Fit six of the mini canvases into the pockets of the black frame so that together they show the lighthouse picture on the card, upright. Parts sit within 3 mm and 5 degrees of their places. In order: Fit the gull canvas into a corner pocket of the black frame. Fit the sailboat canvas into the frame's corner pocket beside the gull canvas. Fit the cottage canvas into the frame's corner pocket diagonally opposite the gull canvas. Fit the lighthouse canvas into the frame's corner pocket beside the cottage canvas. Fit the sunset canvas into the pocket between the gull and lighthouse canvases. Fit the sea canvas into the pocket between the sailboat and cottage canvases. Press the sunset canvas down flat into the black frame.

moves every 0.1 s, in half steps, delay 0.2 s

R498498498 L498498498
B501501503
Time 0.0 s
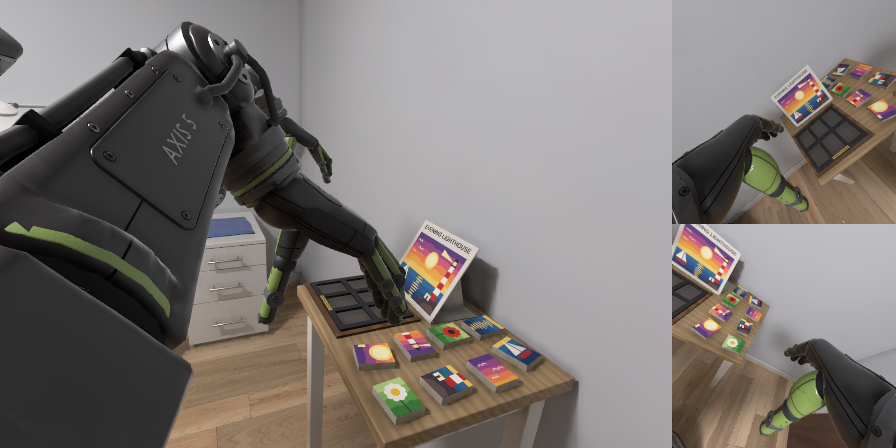C518 R501546324500600499597500524096t515488623i521606624m504606625r487607622l472604602e479527246 L483537446500600500403500477096t515512623i521394624m504394625r487393622l472396602e419548459

B503503512
B507506525
B510508537
B512511548
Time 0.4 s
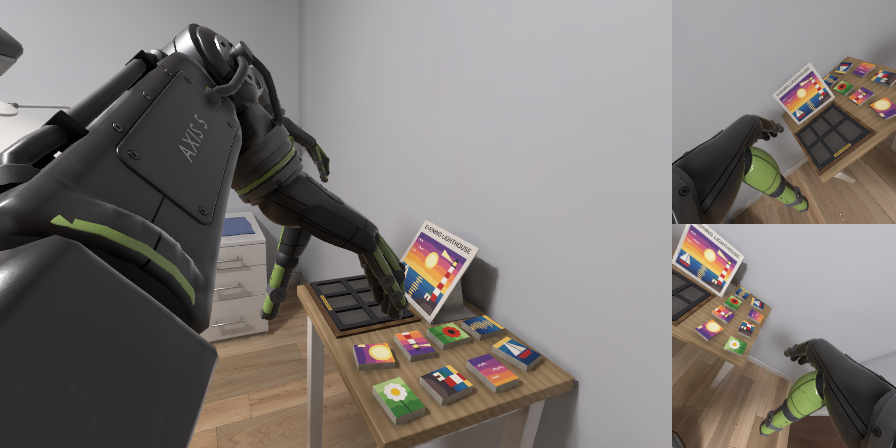C518 R502546329500600500596500527096t515488623i521606624m504606625r487607622l472604602e483527251 L479536450500600500404500473096t515512623i521394624m504394625r487393622l472396602e415548462

B514513556
B517515564
B519517571
B519518575
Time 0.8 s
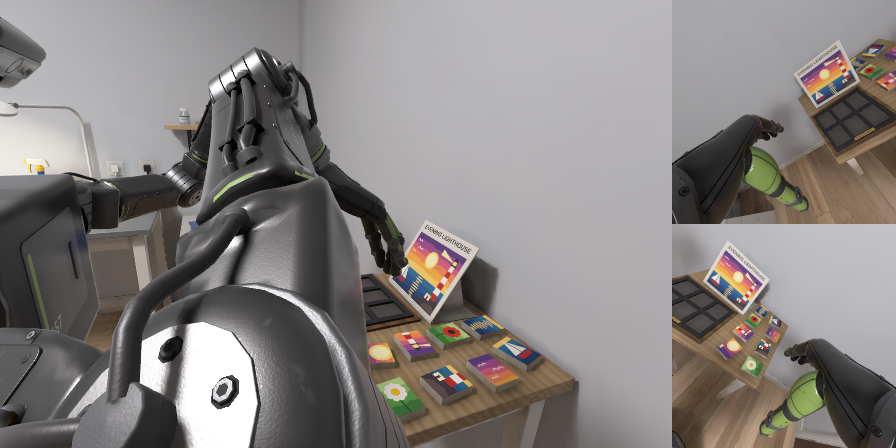C518 R505546356500600500590500543096t515488623i521606624m504606625r487607622l472604602e500527275 L463537471499600500409500458096t515512623i521394624m504394625r487393622l472396602e398548472

B519519575
B519519575
B519518573
B517516569
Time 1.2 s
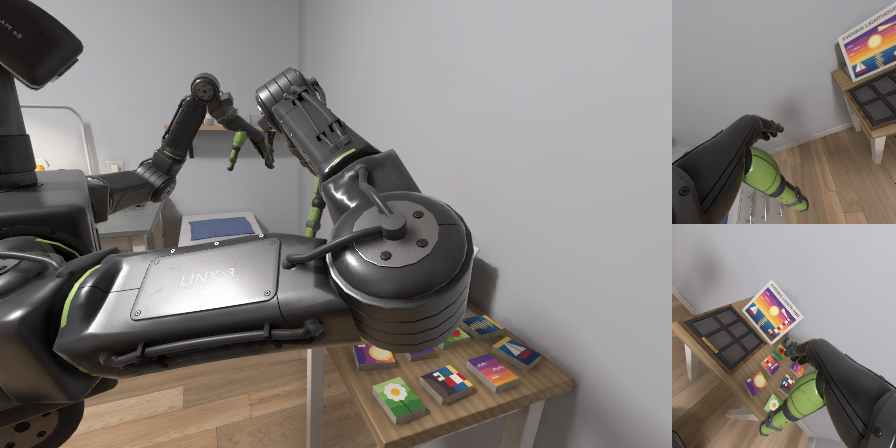C518 R503546393500600499578500563096t515488623i521606624m504606625r487607622l472604602e516526313 L435537495500600500422500438096t515512623i521394624m504394625r487393622l472396602e371548480

B516515562
B514513555
B512511546
B509508534
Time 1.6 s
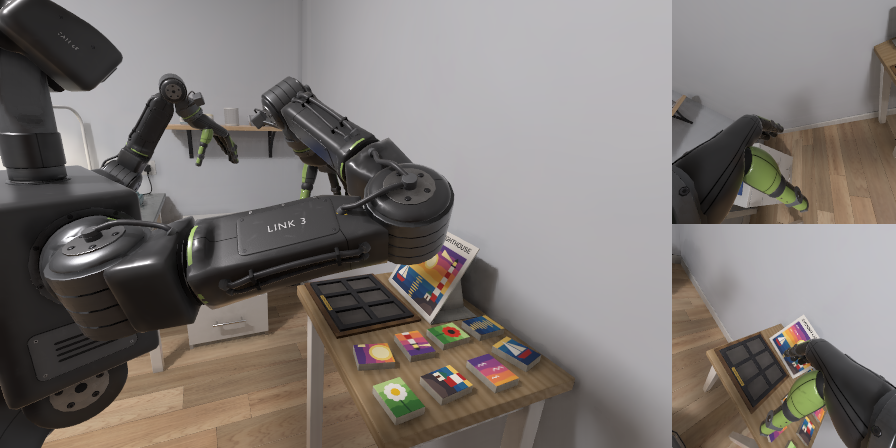C518 R494546422500600499564500577096t515488623i521606624m504606625r487607622l472604602e522526346 L407537510500600500435500424096t515512623i521394624m504394625r487393622l472396602e348548483

B506505522
B502502510
hold
hold
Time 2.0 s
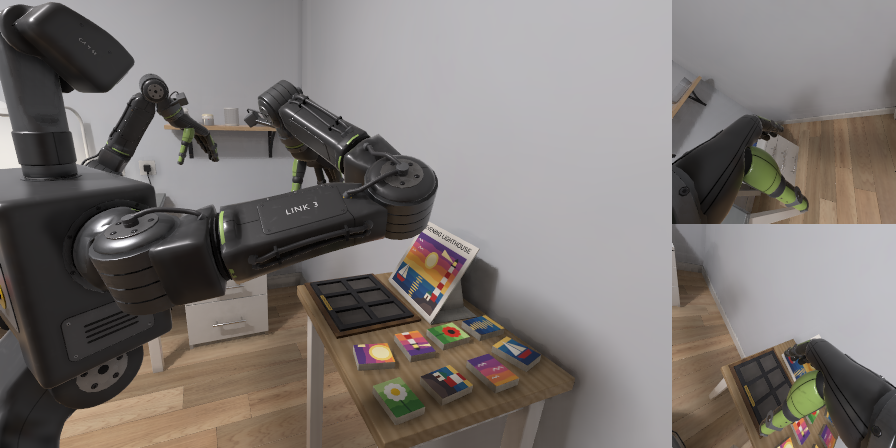C518 R489546433501600499558500581096t515488623i521606624m504606625r487607622l472604602e523526359 L396537514500600500441500419096t515512623i521394624m504394625r487393622l472396602e339548483

hold
hold
hold
hold
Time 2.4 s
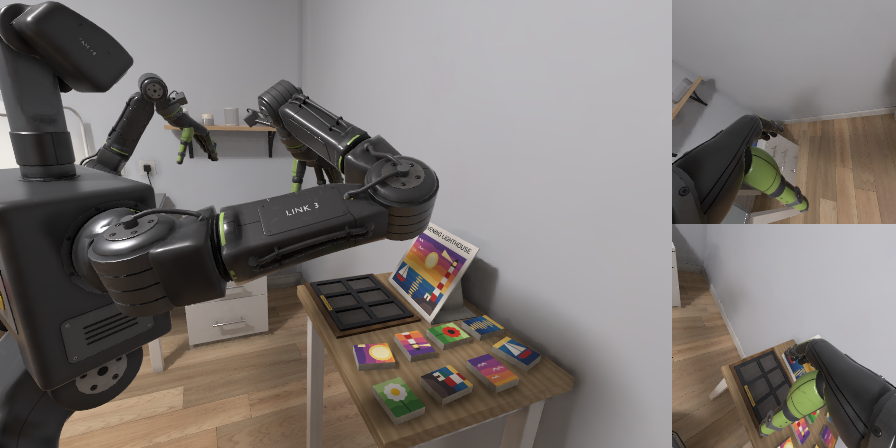C518 R489546433500600500558500581096t515488623i521606624m504606625r487607622l472604602e523526359 L396537514500600500441500419096t515512623i521394624m504394625r487393622l472396602e339548482

hold
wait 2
Ri501500500m501500500r500484501l500495502
Ri502500500r500456492l502471507
Ri502500500m502500500r502438465l506442491
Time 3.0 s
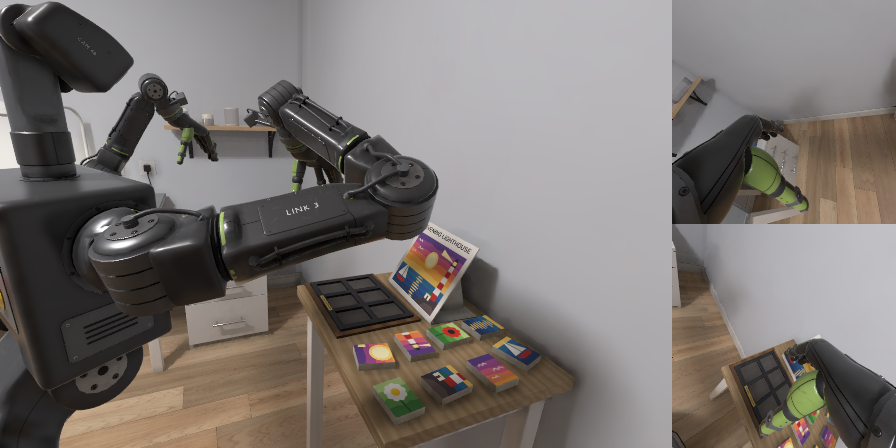C518 R489546433500600500558500581096t515488623i521606624m504606625r487603622l472603603e523526359 L396537514500600500441500419096t515512623i521394624m504394625r487393622l472396602e339548482

Rr503453448l507442463
Rr502479458l505468455
Rl501493470
Rl500500490
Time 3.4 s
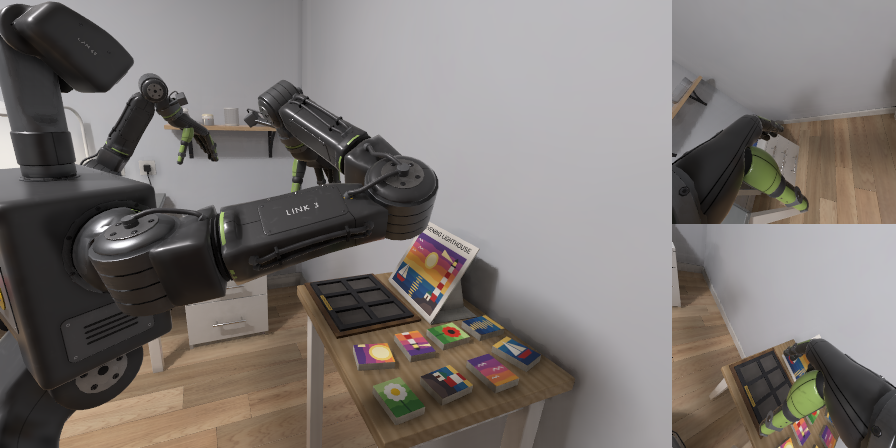C518 R489546433500600500559500581096t515488623i523606624m506606625r490540574l479538573e523526359 L396537514500600500441500419096t515512623i521394624m504394625r487393622l472396602e339548482

Rt500503501i501496501m500496500r500500496l500500494
R504500496500498500500t500512501i501492501m500488500
R509502491500496500500
R524506480500492500500t500505500i500495500m500495500
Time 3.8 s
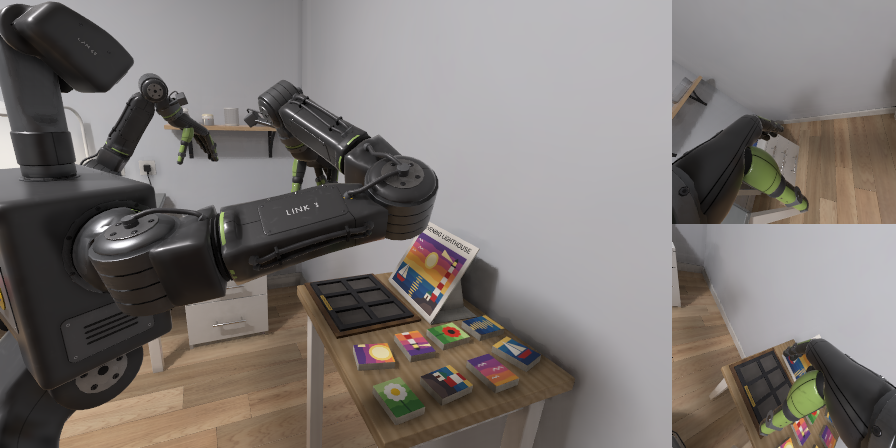C518 R489546433500600499558500581094t515492624i524601625m506601625r490540567l478539560e523527359 L396537514500600500441500419096t515512623i521394624m504394625r487393622l472396602e339548482

R543510468500486500500t500501500m500499500
R562518456500478500500t500510501i499493501m500494500r500501498l501500499
R575526447500474500500t500503500i500499500m500499500r500501499l501500500
R581530442500472500500t500508501i500496501m500496500r500500498l501500499
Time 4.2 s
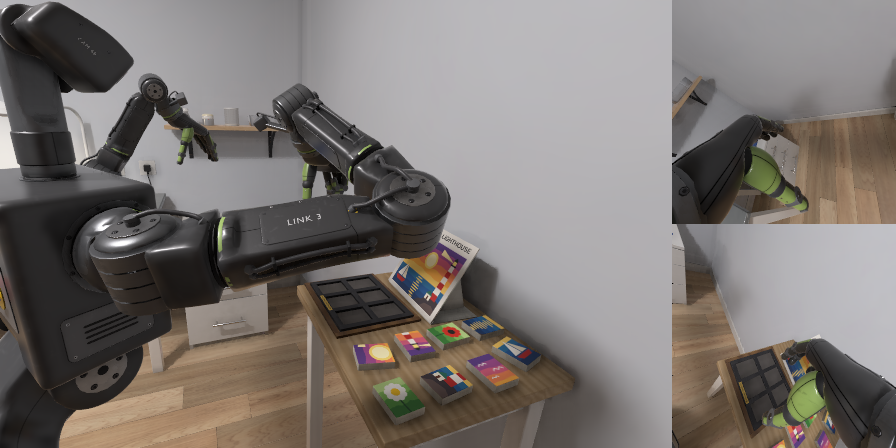C518 R498549427501600499549500587079t515500625i524595626m506594625r490540566l478539559e526532347 L396537514500600500441500419096t515512623i521394624m504394625r487393622l472396602e339548482

R583534440500472500500t500495500i500501500m500502500r500500501l500500501
R583538442502470500500
R581540444502470500500t500495499
R583544442500472500500i500501499
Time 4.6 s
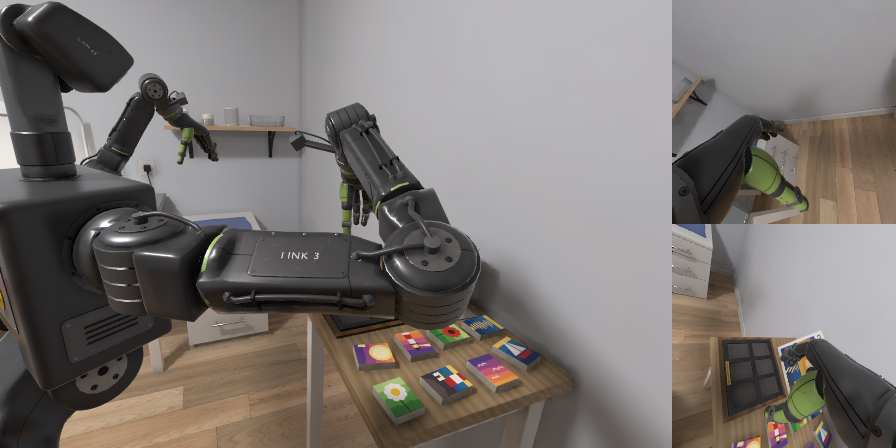C518 R517557415500600500529500596077t515501625i524593626m506593625r490540566l479539559e525541323 L396537514500600500441500419096t515512623i521394624m504394625r487393622l472396602e339548482

R583546442500472500500
R583550442500470498500
R583554444500470498500
R581558444500470500500
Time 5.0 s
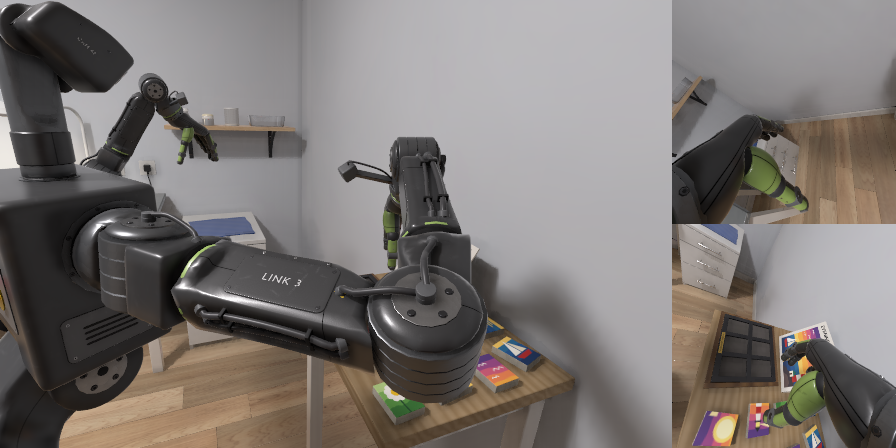C518 R536568402500600500507500600079t515500624i524594625m506594625r490540566l479539560e520544308 L397537514500600500441500419096t515512623i521394624m504394625r487393622l472396602e339548482

R583562444500470500500
R583566444500472498500
R581568444500472498500
R579570445500470498500
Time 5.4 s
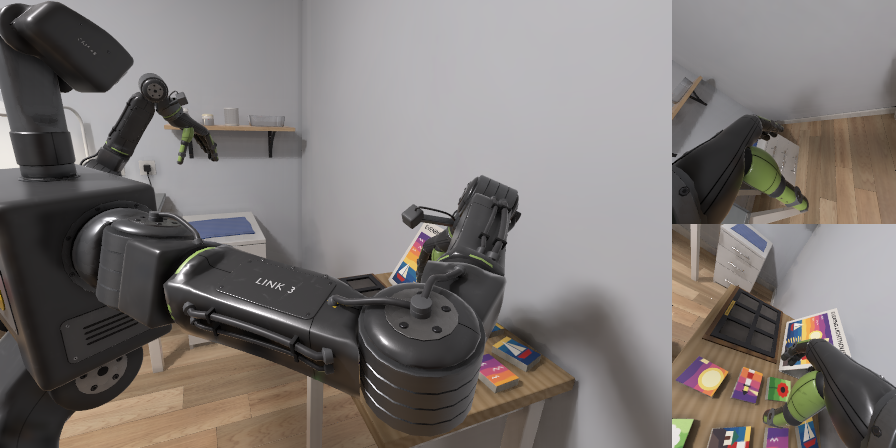C518 R554582390499600500485500599079t515500624i524594625m506594625r490540566l479539560e519546306 L397537513500600500441500419096t515512623i521394624m504394625r487393622l472396602e339548482

R576568449500472498500e518516541
R564560456498478498500e518514547
R549544467500482496500e514510541
R530528479500488496500e511508531
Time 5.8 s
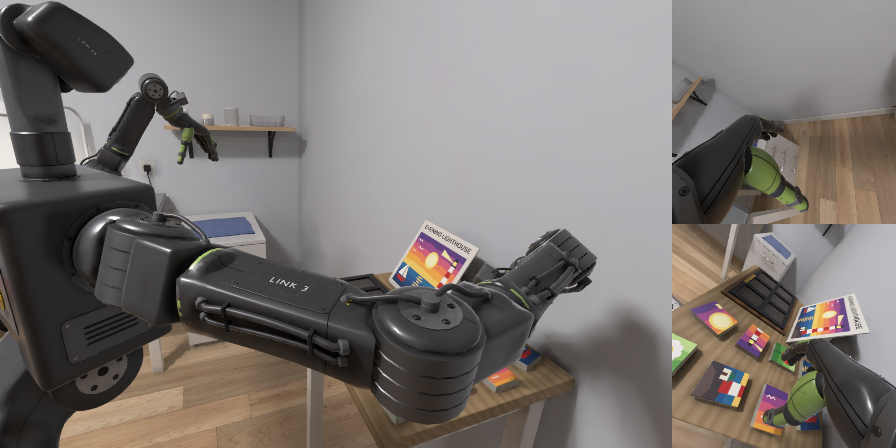C518 R571597379499600500466500594079t515500624i524594625m506594625r490540566l479539560e522550314 L397537513499600500441500419096t515512623i521394624m504394625r487393622l472396602e339548482

R513510489e505506516
R503502494498498498500
hold
R498498500500500500500
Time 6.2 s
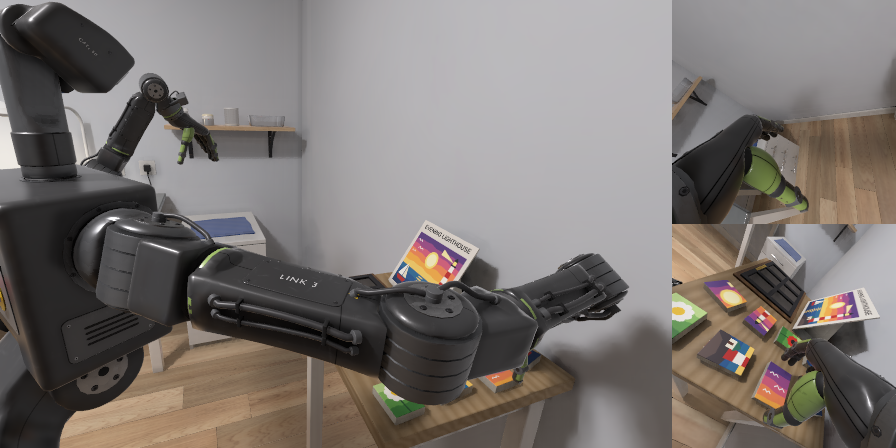C518 R575601376501600500460500592079t515500624i524594625m506594625r490540566l479539560e523551318 L397536513500600500441500419096t515512623i521394624m504394625r487393622l472396602e339548482

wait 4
R498496500
R496494498
hold
hold
hold
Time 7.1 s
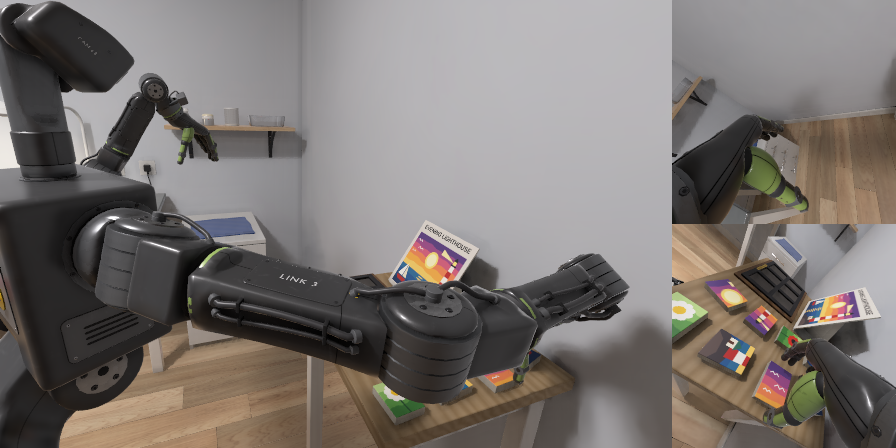C518 R575601376500600500460500592079t515500624i524594625m506594625r490540566l479539560e523551318 L397537513499600500441500419096t515512623i521394624m504394625r487393622l472396602e339548482

R500500504
R501502506
R501506506
R500512504
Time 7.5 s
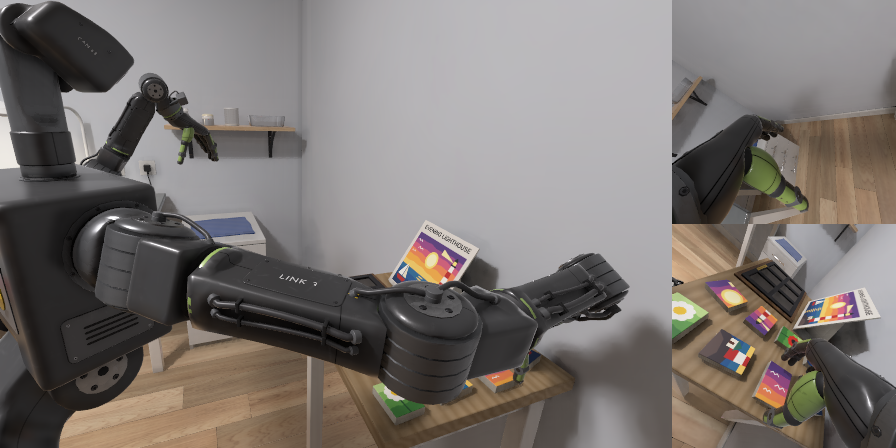C518 R575602377500600500460500592079t515500624i524594625m506594625r490540566l479539560e524551319 L397537513499600500441500419096t515512623i521394624m504394625r487393622l472396602e339548482

R500516502502500500500
R498518502
R498516500
R498512500t500507500i500493500m500494500
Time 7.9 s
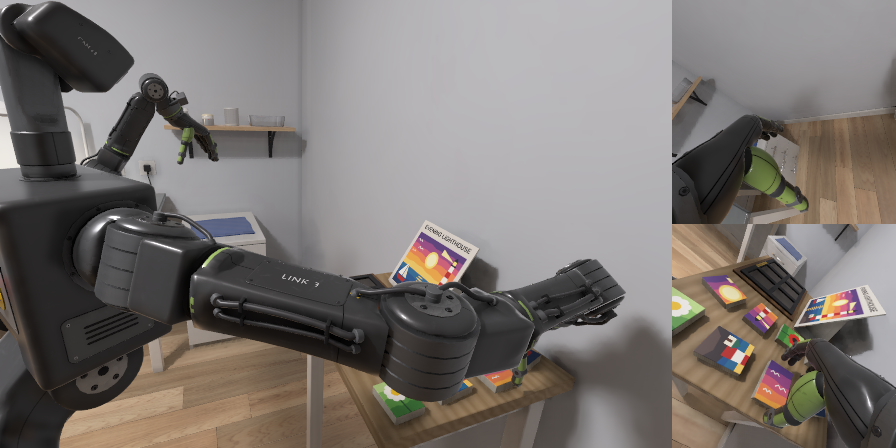C518 R576605378500600501460500592079t515500624i524594625m506594625r490540566l479539560e524553320 L397537513499600500441500419096t515512623i521394624m504394625r487393622l472396602e339548482

R498506500t500502500i500498500m500499500
Rt500507501i500496501m500497500r500500498l500500499
Rt500505500i500494500m500495500r500500499l501500500
R498498498t500504500i500495500m500495500r500499500
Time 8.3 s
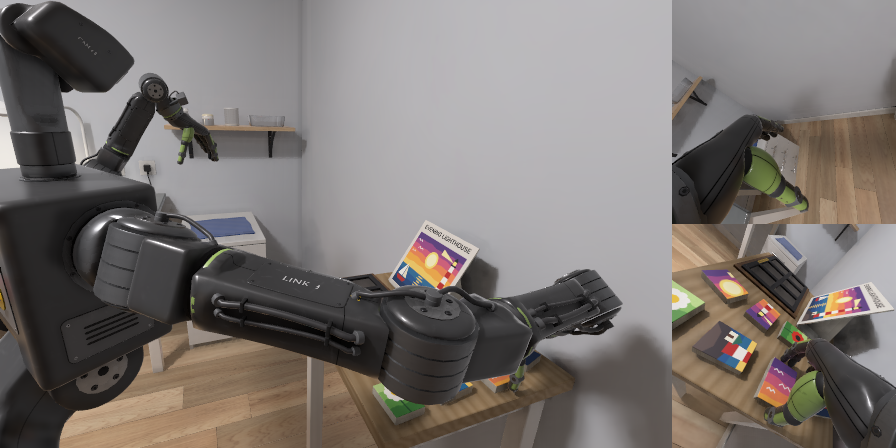C518 R576608378500600501460499592072t515503624i524590625m506591625r490540566l479539560e524553320 L397537513499600500441500419096t515512623i521394624m504394625r487393622l472396602e339548482

Rt500497500i500502500m500495500r500500501
Rt500503500i500501500m501500500
Rt500509500i500497500m500498500r500501498l500500498
Rt501515500i500494500m500497499r500500497
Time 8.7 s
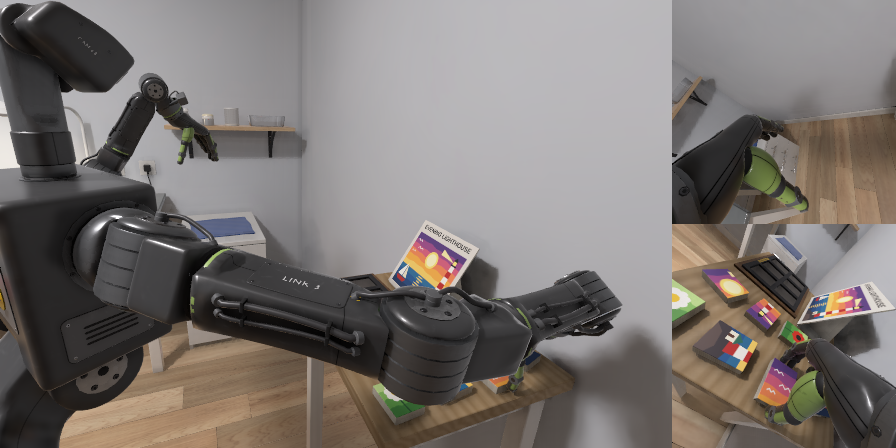C518 R576608378500600501460499592069t515504625i524589626m506587625r490540566l479539560e524553320 L397537513499600500441500419096t515512623i521394624m504394625r487393622l472396602e339548482

R498494500t500512500m500495499r500500497l501500497
R498484500t501512500i499493500m500493499r500500497l501500497
R498470500r500500497
R492458503500502500500r500500497l500500498
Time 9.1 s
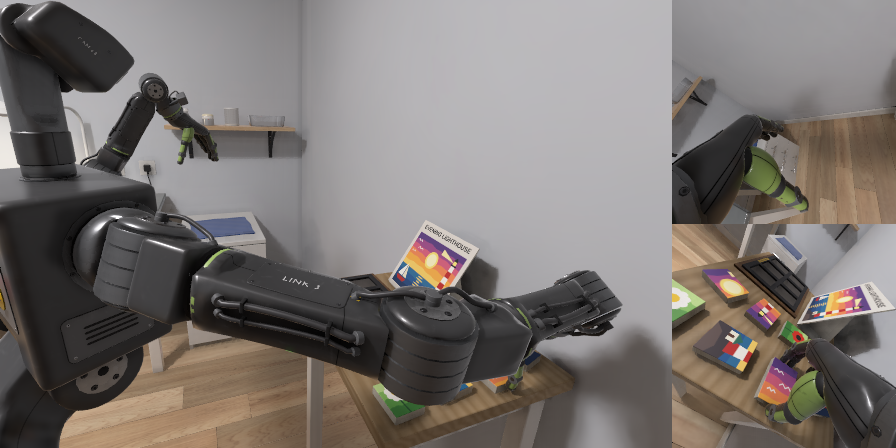C518 R576608378500600501460499592066t515507625i524588625m506588625r490540563l479539557e524553320 L397537513499600500441500419096t515512623i521394624m504394625r487393622l472396602e339548482

R483452510500506500500r500500497l500500498
R464462527500518500500
R446476545500530500500i500494500r500501497l500501498
R427490561500538502500
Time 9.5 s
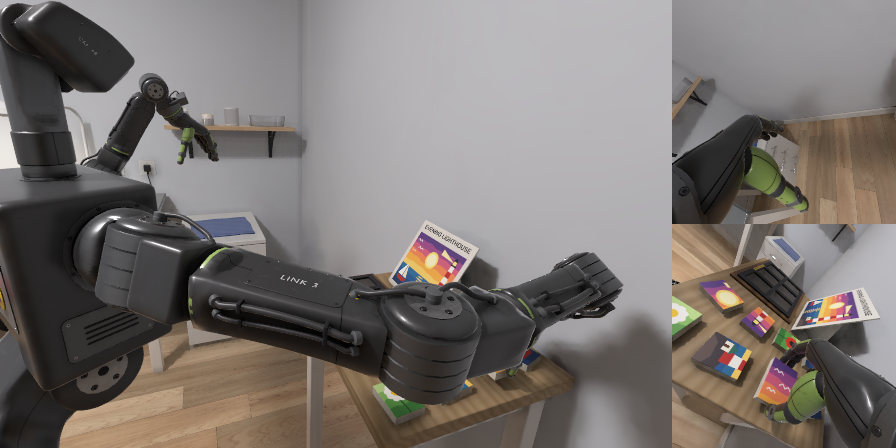C518 R573599380500600500464500593065t516507625i523587625m506588625r490540560l479539554e522550315 L397537513499600500441500419096t515512623i521394624m504394625r487393622l472396602e339548482

R416496574500546502500
R415498580502550500500t500512499r500501499l500501499
R417498584502552500500
R421498586500552502500
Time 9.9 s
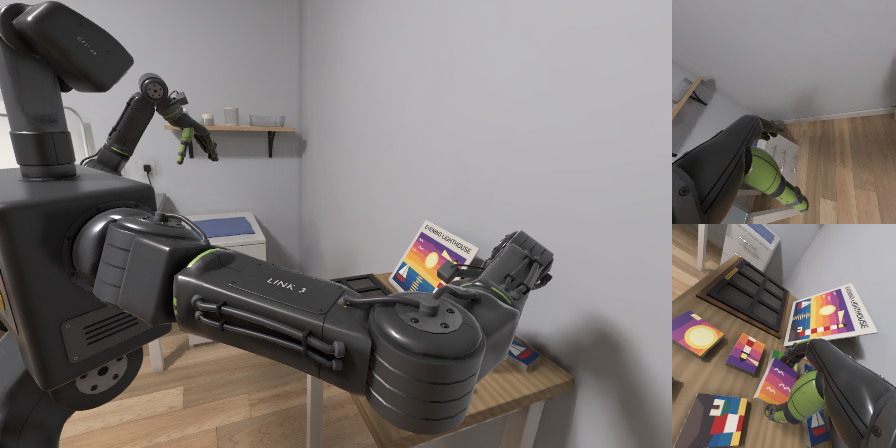C518 R558598394500600499494501600065t516507625i524587625m506588625r490541557l479540553e519548307 L397537513499600500441500419096t515512623i521394624m504394625r487393622l472396602e339548482

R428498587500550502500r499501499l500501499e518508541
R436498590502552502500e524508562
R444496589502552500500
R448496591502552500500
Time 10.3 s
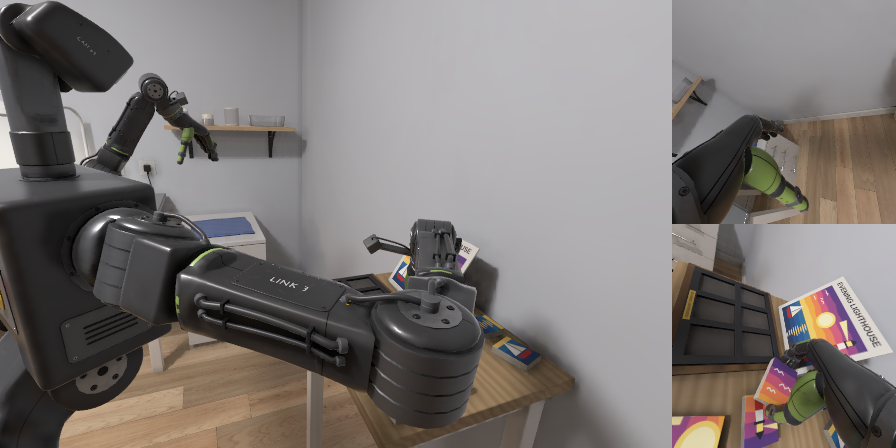C518 R542598413500600499532501595065t515507624i524587625m506588625r490542556l478542551e523550316 L397537514499600500441500419096t515512623i521394624m504394625r487393622l472396602e339548482

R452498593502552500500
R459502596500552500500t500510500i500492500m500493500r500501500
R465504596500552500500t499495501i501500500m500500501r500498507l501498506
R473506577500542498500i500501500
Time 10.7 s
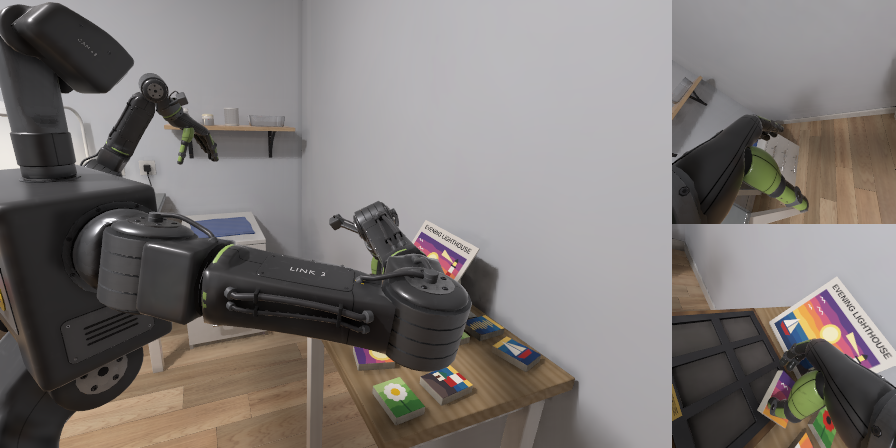C518 R530598433500600500566500575048t516518624i523582625m506581625r490542556l478542551e526554341 L397537514499600500441500419096t515512623i521394624m504394625r487393622l472396602e339548483

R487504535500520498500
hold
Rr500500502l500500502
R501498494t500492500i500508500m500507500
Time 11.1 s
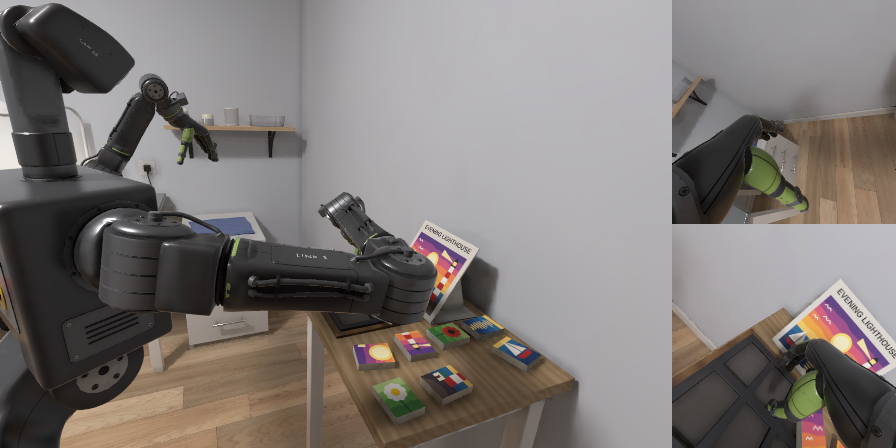C518 R525599447501600500582500557053t515513625i524581625m506582625r490540563l479540557e525556356 L396537514500600500441500419096t515512623i521394624m504394625r487393622l472396602e339548482

R505498488500496500500t501487500i500513500m500512500r500500502
R511496471500490500500i500511500m500511500r500500502l500500501
R522496438500482500500
R534496413500474502500
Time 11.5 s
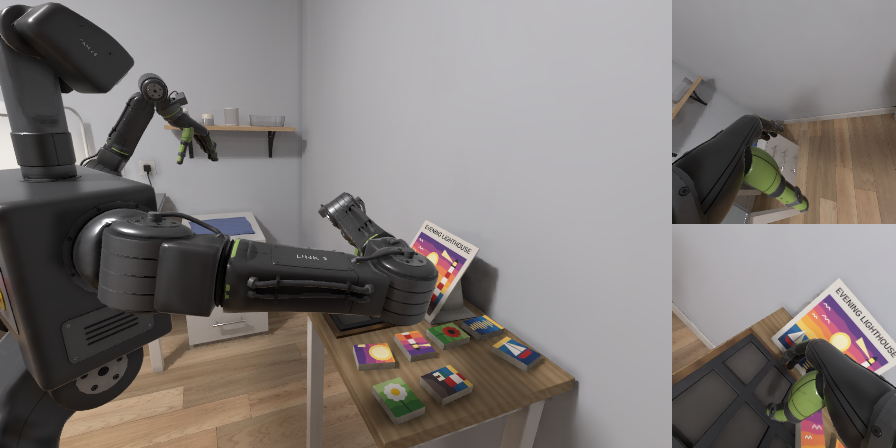C518 R526599445501600500581499559072t515504625i524591626m506590626r490540565l478540559e525556352 L396537514500600500441500419096t515512623i521394624m504394625r487393622l472396602e339548482

R538496406500470502500l501499501
R531496419500474500500
R520498450500484500500
R508500479
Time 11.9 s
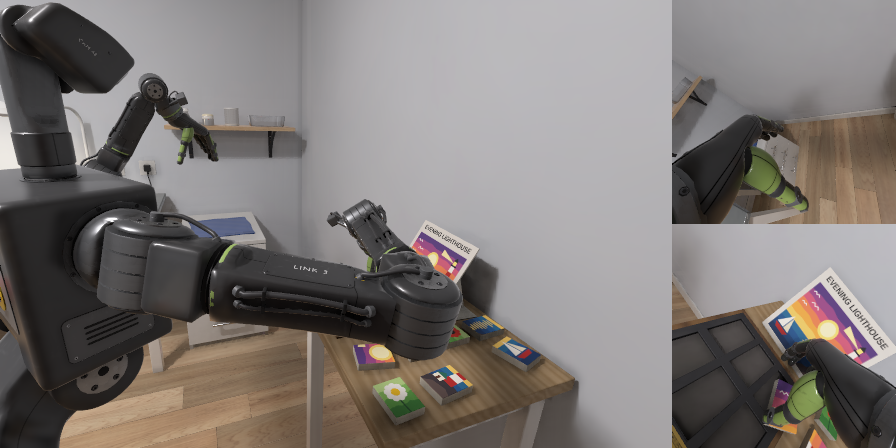C518 R534598427500600500568500573079t515500625i523594626m506594626r490540566l479539560e525554329 L396536513500600500441500419096t515512623i521394624m504394625r487393622l472396602e339548482

R501498494500498500500
hold
hold
hold
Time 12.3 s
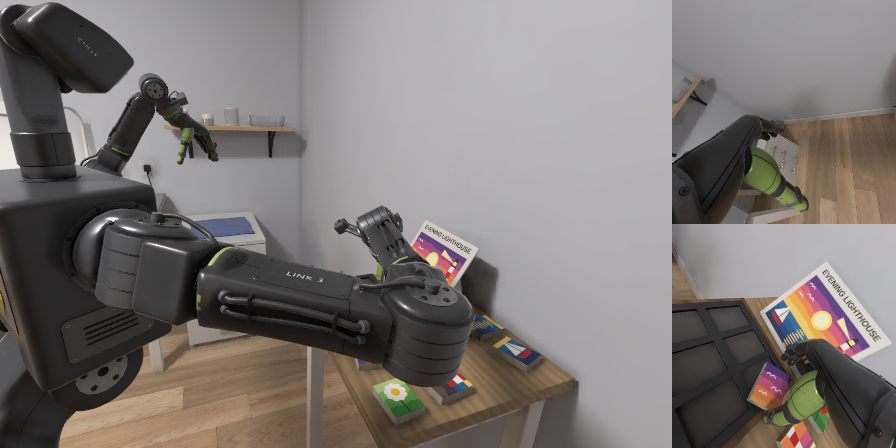C518 R536598422500600500564500577079t515499625i523594626m506594626r490540566l479539560e525553325 L397537514500600500441500419096t515512623i521394624m504394625r487393622l472396602e339548482

R500498498
R500498498
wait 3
R498506498
R496514498498500500500
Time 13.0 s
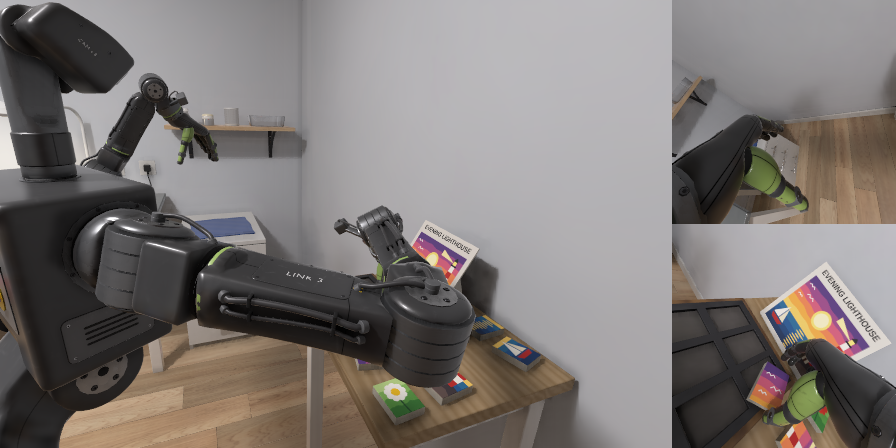C518 R536598422500600500564500577079t515499625i523594626m506594626r490540566l479539560e525553325 L396537514500600500441500419096t515512623i521394624m504394625r487393622l472396602e339548482

R498520498
R498522498
R498518498
R500512498t500504500i500495500m500494500
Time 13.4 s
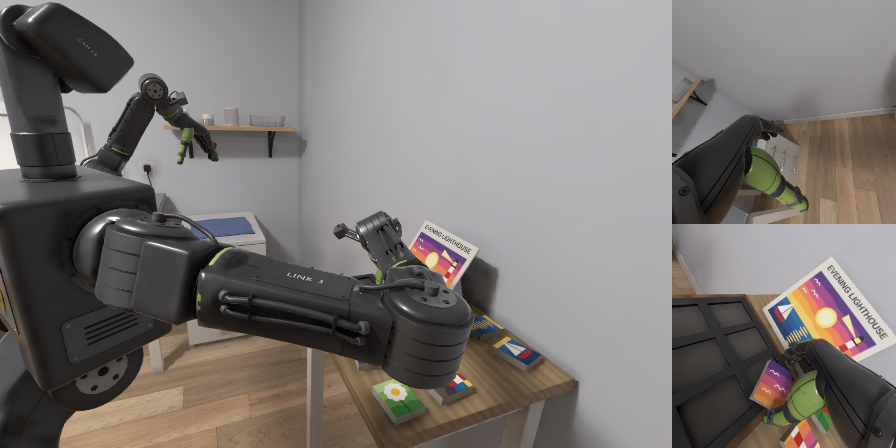C518 R536603422500600499564501577079t515499625i523594626m506594626r490540566l479539560e525554325 L396537514500600500441500419096t515512623i521394624m504394625r487393622l472396602e339548482

R500508498t500510500i500489500m500488500
Ri500489500
Rt499508500i500496500m500495500
Rt500501500i500501500m500500499l500500499
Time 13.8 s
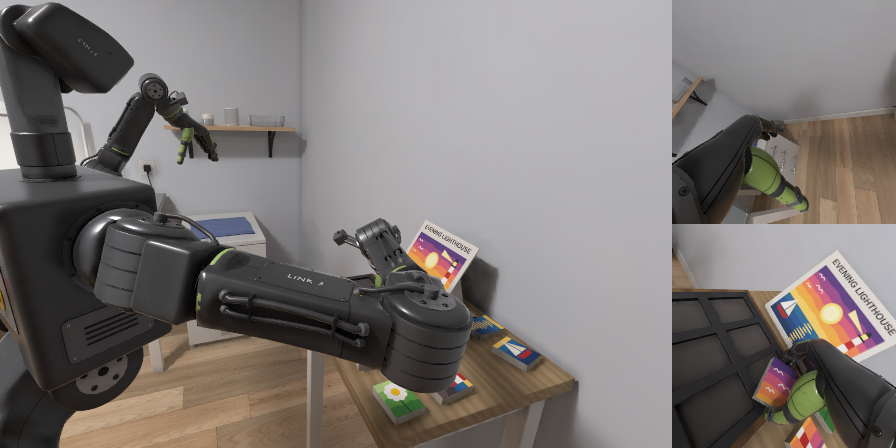C518 R536605422500600499564501577067t516504625i524586626m506586626r490540566l479539560e525555325 L396537514500600500441500419096t515512623i521394624m504394625r487393622l472396602e339548482

Rt500506500i500499500m500498499r500500498l500500498
Rt501511500i500495500m500495499r500500497l501500497
hold
Rt500511500i499493500m500493499r500500497l501500497
Rr500500497
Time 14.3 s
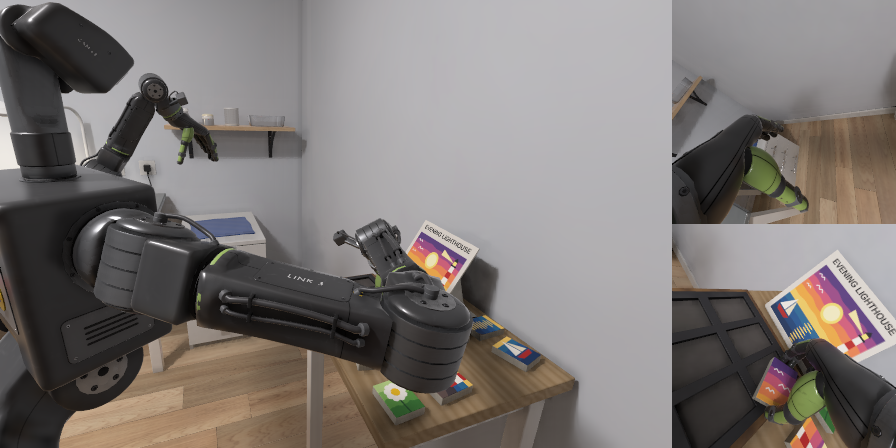C518 R536605422500600499564501577066t515505625i524586625m506586625r490540564l479539557e525555325 L396537514500600500441500419096t515512623i521394624m504394625r487393622l472396602e339548482

R498490498l500500497
R498480500t501511500i500494500r500500497
R498470504500502500500
R493468515500506500500r500501497l500501498
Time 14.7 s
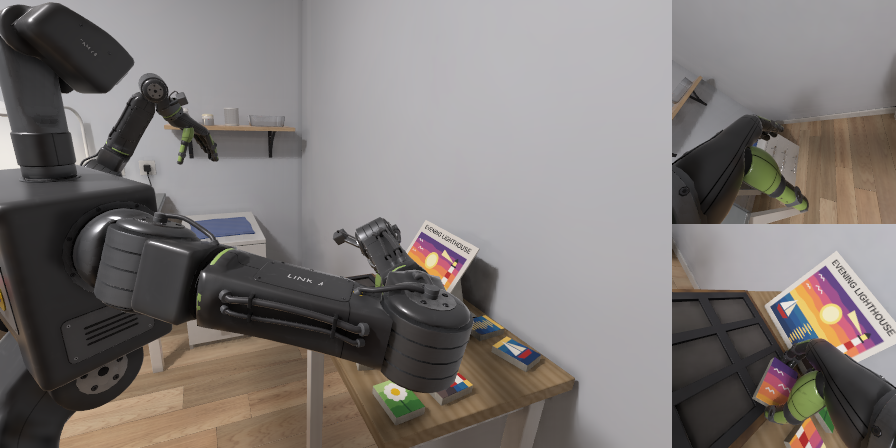C518 R536603422500600499564501577065t515505625i523586626m506586625r490540561l479539554e525555325 L396537514500600500441500419096t515512623i521394624m504394625r487393622l472396602e339548482

R487474537500514500500e508496547
R481484560500524500500e509502579
R473492583500532498500r500501498l500501499e504512610
R467496597502536498500e494514631
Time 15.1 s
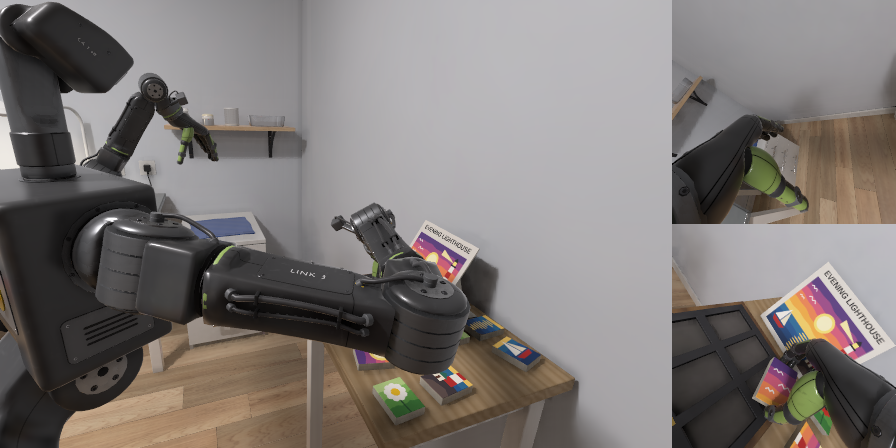C518 R533598430500600499572501569065t516505625i524586626m507586625r490540558l479540552e526554336 L396537513500600500441500419096t515512623i521394624m504394625r487393622l472396602e339548482

R467500601502538500500e482510634
R469504595500538500500r500502499l500501499e472508629
R473514577500530498500e467510605
R479520556502522498500e471510575
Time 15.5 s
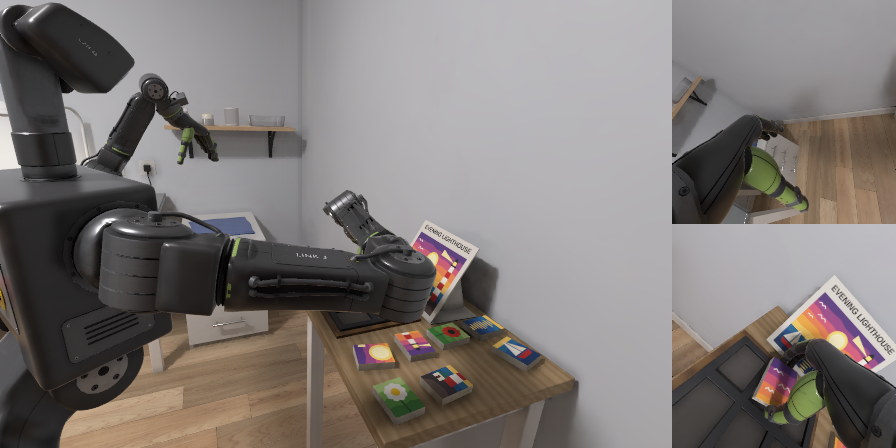C518 R526599451499600499589501547065t516505625i524586626m507586625r490542556l478541551e523557364 L396537514500600500441500419096t515512623i521394624m504394625r487393622l472396602e339548482

R489516531502514500500e480512542
R495510514e490504521
Re497502506
hold
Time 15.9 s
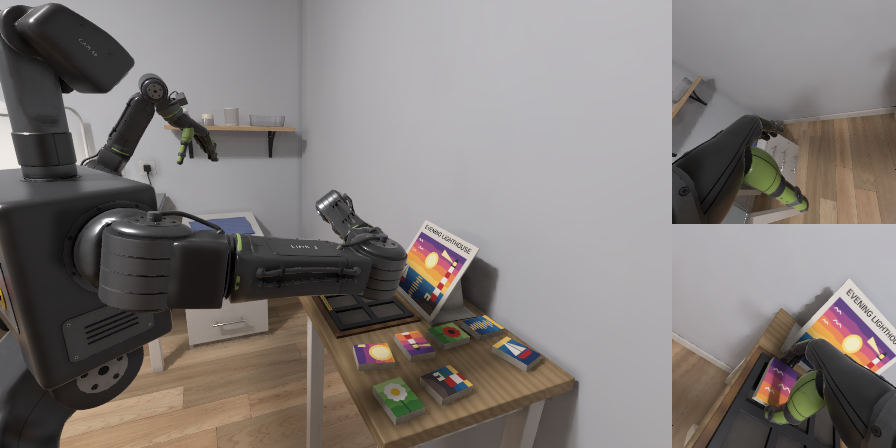C518 R523602460500600500593500536065t516505625i524586626m507586625r490543556l478542551e518558375 L396537514500600500441500419096t515512623i521394624m504394625r487393622l472396602e339548482

hold
R500498498
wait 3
R502500496
hold
hold
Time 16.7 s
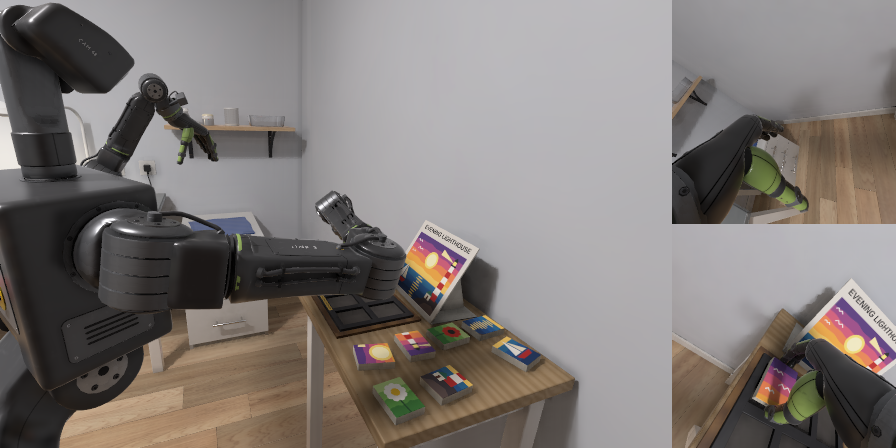C518 R523603460500600500593500536065t516505625i524586626m507586625r490543556l478542551e518559375 L396537514500600500441500419096t515512623i521394624m504394625r487393622l472396602e339548482

hold
R502496498500502500500
hold
R500498498
hold
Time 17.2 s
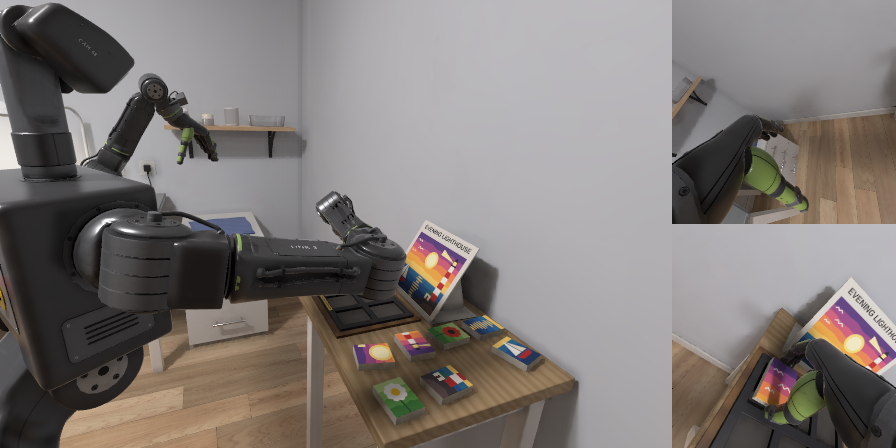C518 R523603460500600500593500536065t516505625i524586626m507586625r490543556l478542551e518559375 L396537514500600500441500419096t515512623i521394624m504394625r487393622l472396602e339548482

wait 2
R498498498502498500500
R496500496
R495504494502498502500
R498506496502498502500
R500506498
